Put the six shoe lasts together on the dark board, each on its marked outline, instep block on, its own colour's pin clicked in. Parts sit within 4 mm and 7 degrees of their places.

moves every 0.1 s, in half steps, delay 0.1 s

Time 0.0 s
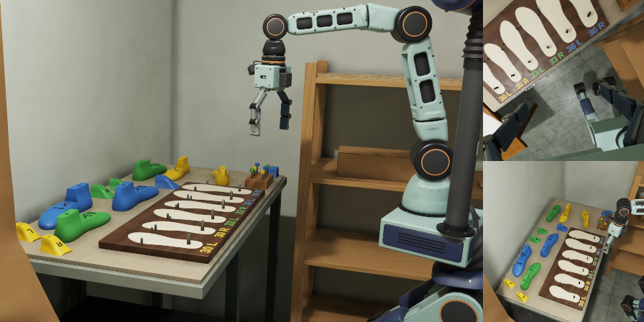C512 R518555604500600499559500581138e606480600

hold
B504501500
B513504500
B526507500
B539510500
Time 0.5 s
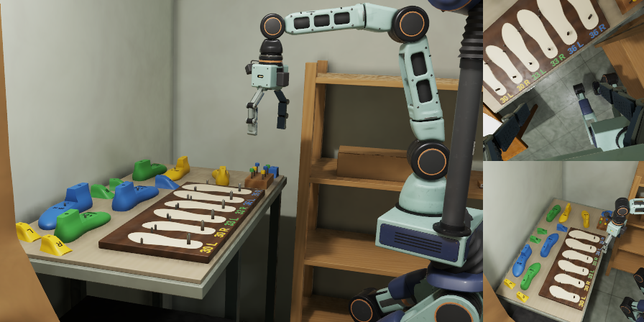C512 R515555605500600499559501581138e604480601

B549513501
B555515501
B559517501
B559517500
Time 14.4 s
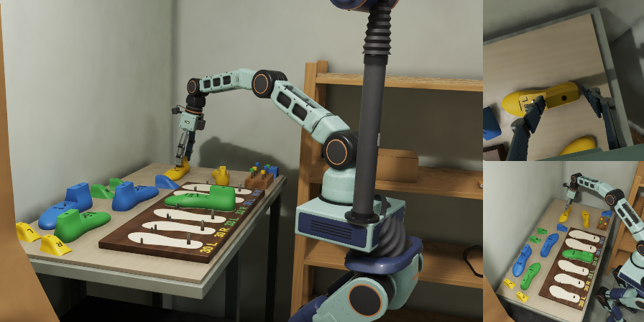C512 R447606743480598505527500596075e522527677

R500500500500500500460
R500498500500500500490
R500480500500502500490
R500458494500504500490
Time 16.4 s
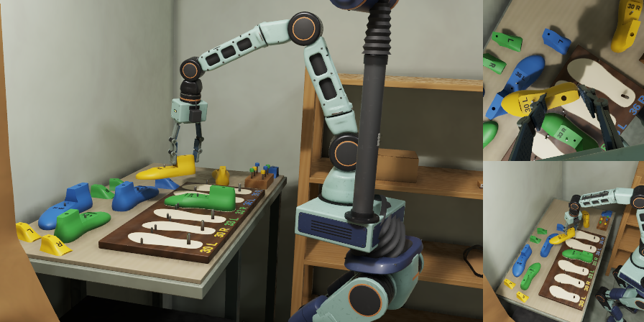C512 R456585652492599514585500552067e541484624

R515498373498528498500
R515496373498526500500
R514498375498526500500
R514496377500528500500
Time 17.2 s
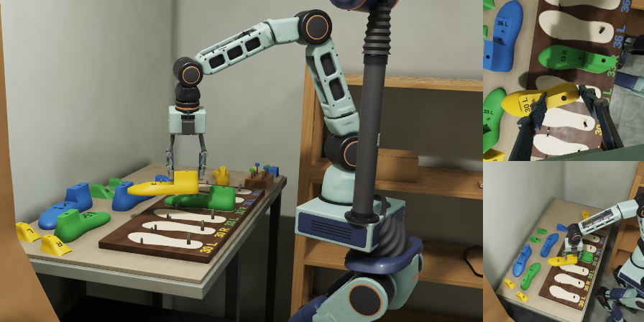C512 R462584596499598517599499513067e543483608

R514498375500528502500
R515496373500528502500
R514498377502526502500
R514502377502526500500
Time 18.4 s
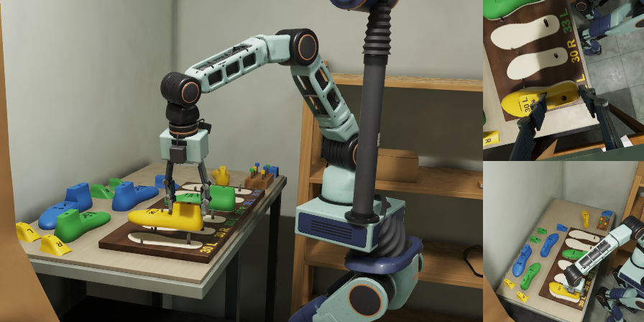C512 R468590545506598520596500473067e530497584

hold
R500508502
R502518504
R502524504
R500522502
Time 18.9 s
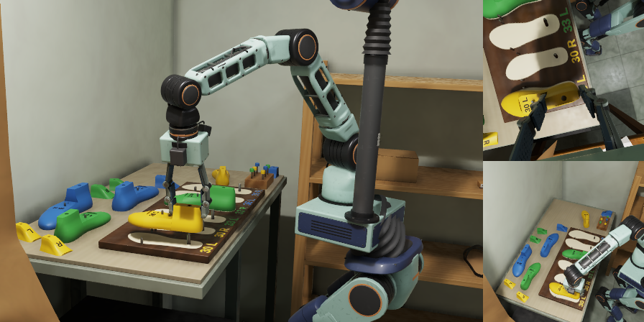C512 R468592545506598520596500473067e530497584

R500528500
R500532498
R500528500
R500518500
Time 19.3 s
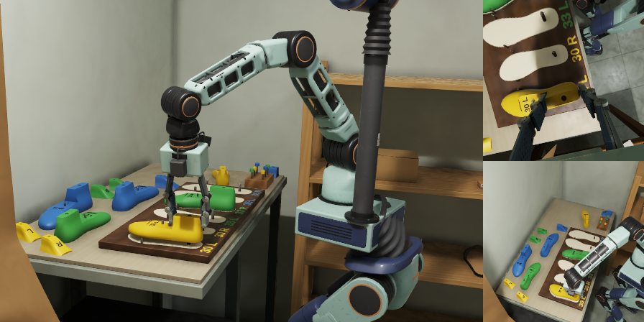C512 R468598545506598520596500473067e528498583

R500508500
hold
hold
R500502500500500500516
R500500500
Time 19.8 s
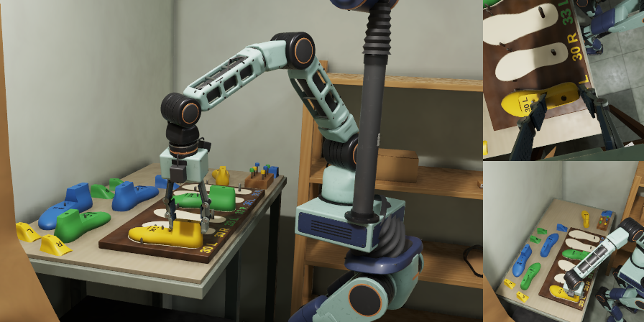C512 R468601545506598520596500473067e528499582

hold
R500496498
R500494498
R500488498
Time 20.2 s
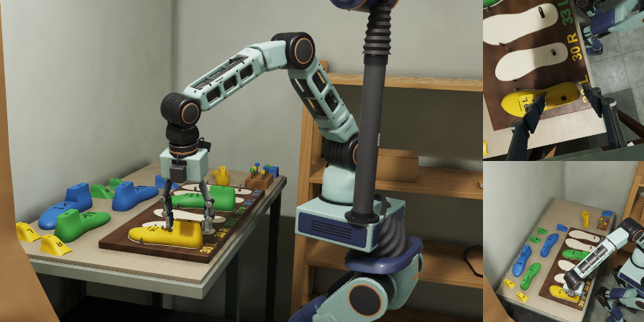C512 R468601545506598520596500473083e528499582

R498476496
R494464500500496500503
R476460528496480498500
R453462562493462493504
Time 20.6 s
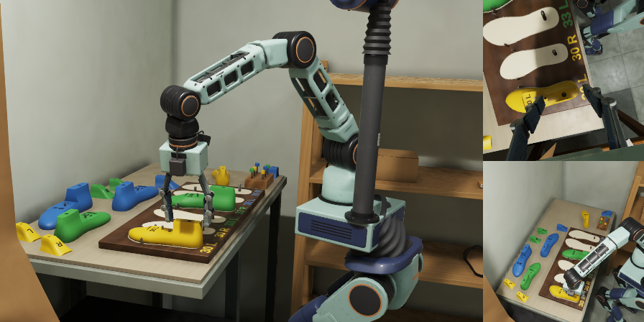C512 R468596545506598520597500474084e529498583

R439476587493452491500
R436494595493450493500
R436500597491450493500
R438500599491450493505
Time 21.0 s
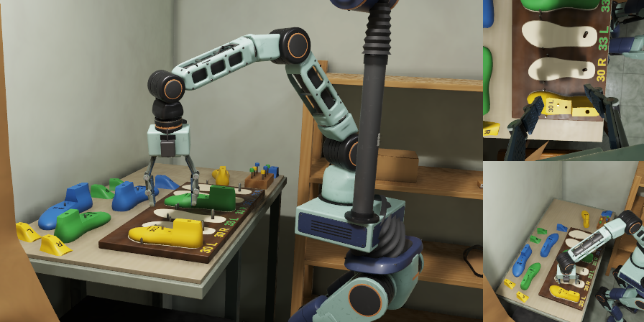C512 R456590562504599516600495507088e526496593

R433500601492448495500
R433500601492448497500
R435502601492448497500
R436502599492448497505
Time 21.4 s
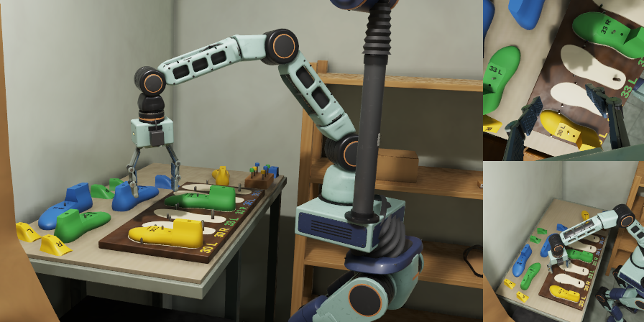C512 R442590584503599510589493545093e520497605

R435500601494448498500e463528561
R436500599494448500500
R435500601494448501500
R438502595494450501504
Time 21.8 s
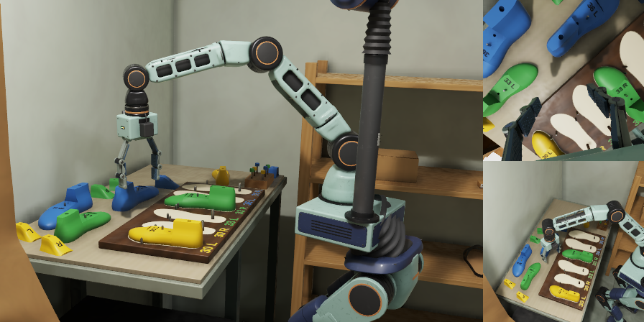C512 R427590606502600505565495576098e511504618

R443502588494454501500
R454502572496462500500
R468500552498474500500
R480500528498484502500
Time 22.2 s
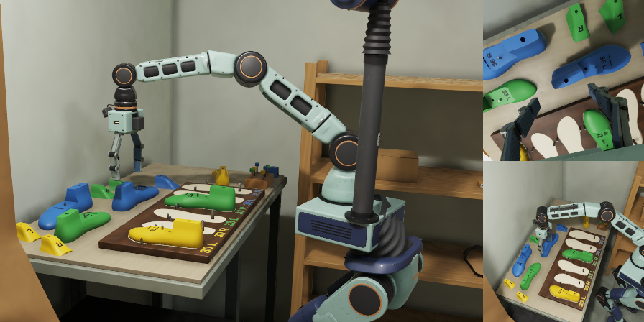C512 R415591625501600501535499594102e503515628

R491498513
hold
hold
hold
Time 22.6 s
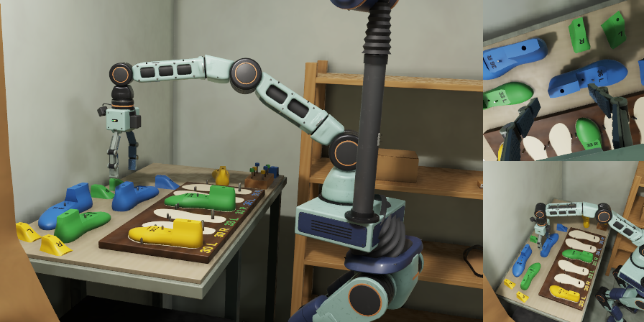C512 R413591629500600499528501596102e501518629

R498500500
R498504500
R500518498
R500532498
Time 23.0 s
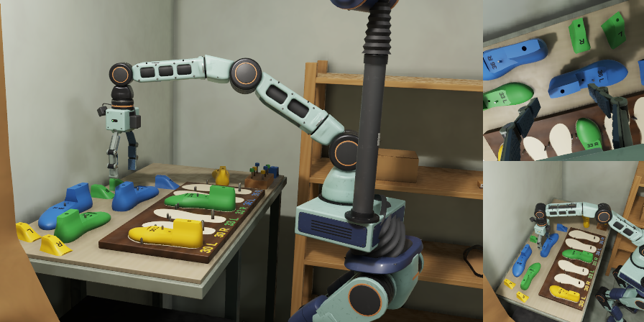C512 R413591629500600500529500596102e501518629

R498544498
R498548500
R500540500500498500500
R500526500500498500460
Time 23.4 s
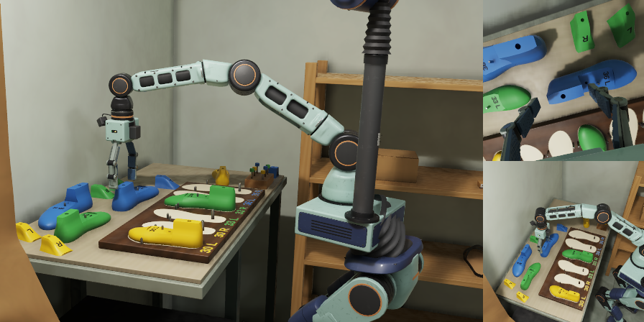C512 R412600629500600500529500596102e500520630

R500514498500500500460
R500506500500500500460
R500500500500500500460
R500500500500500500490
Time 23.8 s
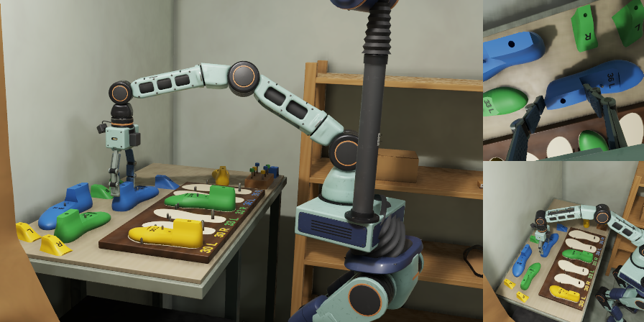C512 R413603629500600500528500596080e499520630

R500500500500500500490
R500502500502500500490
R500502500502500500490
R500498500502500500490
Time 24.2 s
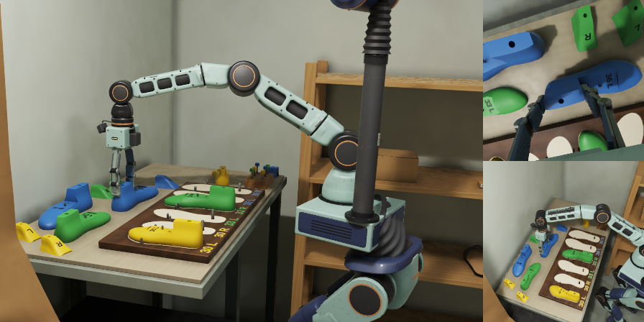C512 R413603629500600500528500596075e500520630

R500480500502496500500
R506456500502490500500
R528428504502472500500
R553418508502454500500
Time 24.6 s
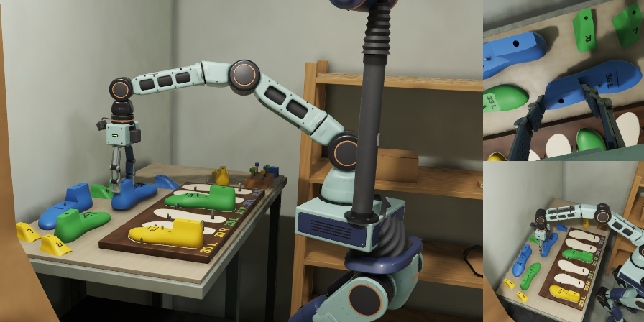C512 R413599629500600500524500597074e501519630

R581432515502446498500
R599456516502444498500
R607480517502444498500
R609488517502444496500
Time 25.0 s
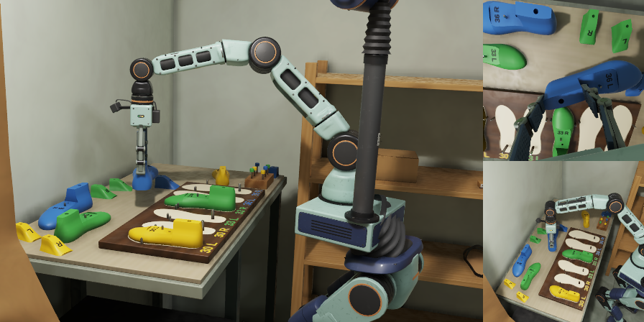C512 R429586631499600500485500599074e517501634

R609496517502444496500
R611500517502444496500
R611500517502446496500
R607500517502446498500
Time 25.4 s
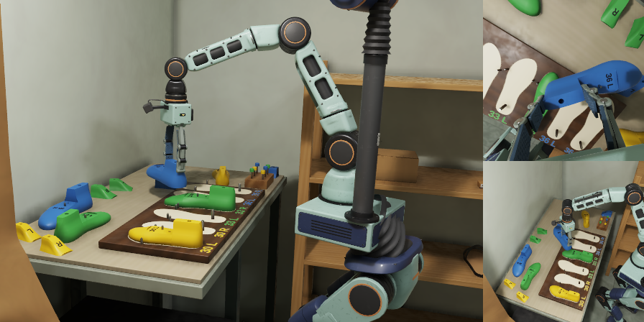C512 R453586635499600499445500583074e537487636

R609502517502444498500
R609502517502444498500
R601502514502448498500
R591500516502452498500
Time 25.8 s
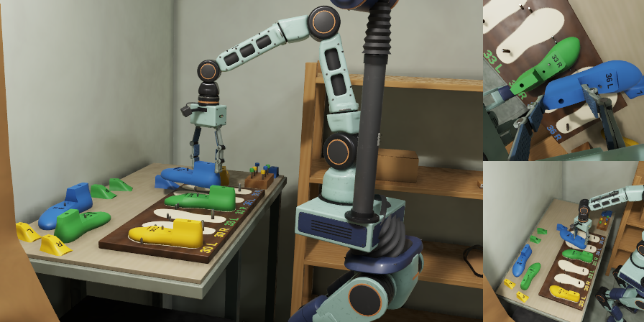C512 R477587638499600499415500553074e557479628

R569500512502464498500
R542498507502480500500
R518498503502490500500
hold
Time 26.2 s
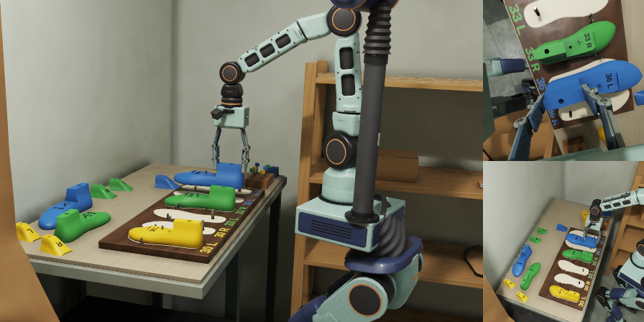C512 R493587641500600499404500529074e568477619

hold
hold
R496506498502500504500
R492516495
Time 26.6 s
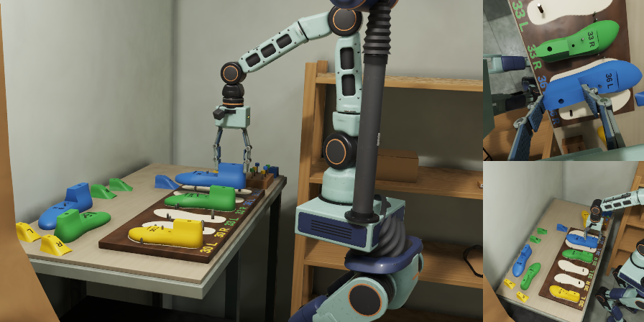C512 R493587641501600500404501527074e568477618

R494520496
R496520498
R500526500
R500532500
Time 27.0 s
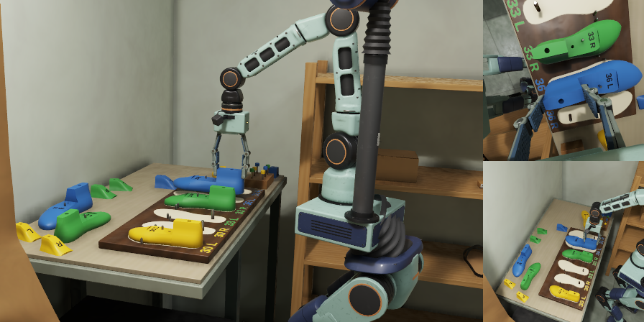C512 R492592640500600500404500527074e566477621

R500528500
R498518500
R500508500
hold
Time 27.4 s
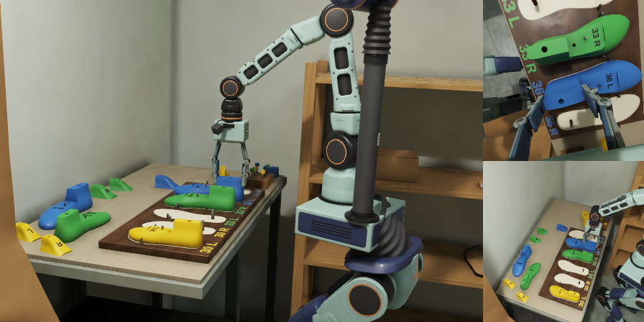C512 R492598640500600500404500527075e563478624

hold
R498504500502502502517
R498500500
hold
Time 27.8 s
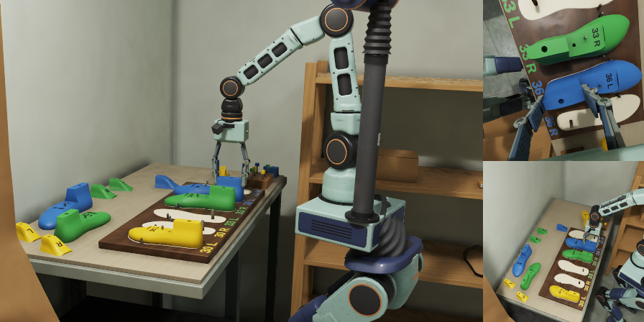C512 R492598640500600500404500527075e563478624

R502498498
R502494500500500500500
R502488500
R500474500
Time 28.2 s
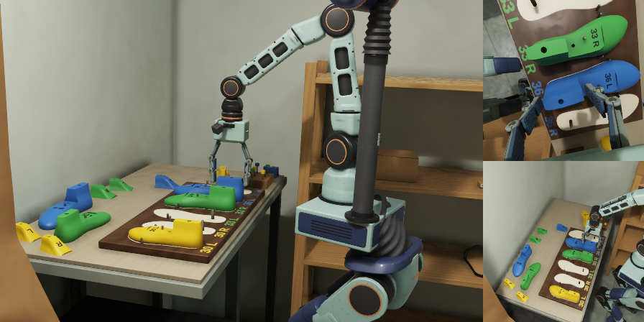C512 R492597640499600500404499528092e563478623

R500462506500504500500
R497462536500522500500
R492472568500540500500
R489488589498550500500
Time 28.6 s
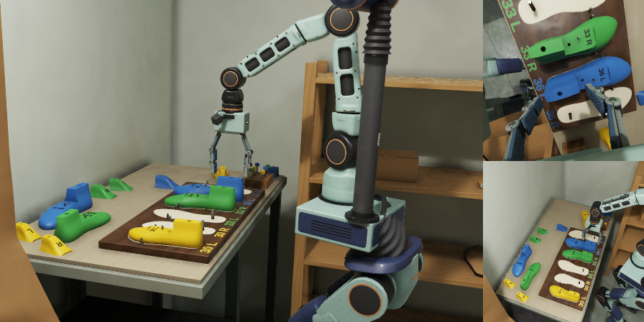C512 R492590643499600500406499535092e566477621

R490500596500552500500
R490508599500552500500
R490510598500552500500
R490510599502552500500e475518560
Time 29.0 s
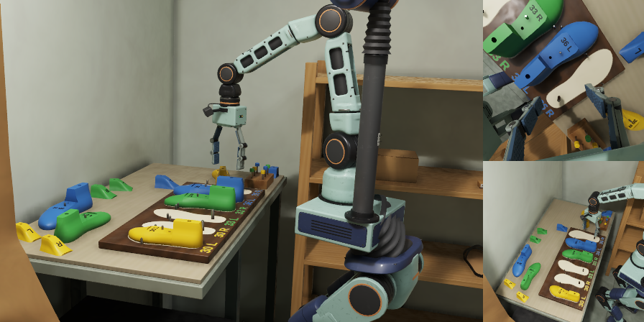C512 R490589663500600499426500567092e561479630

R488510595502552500497
R488510597502552500500
R488510595502552500500
R491508590502548500500
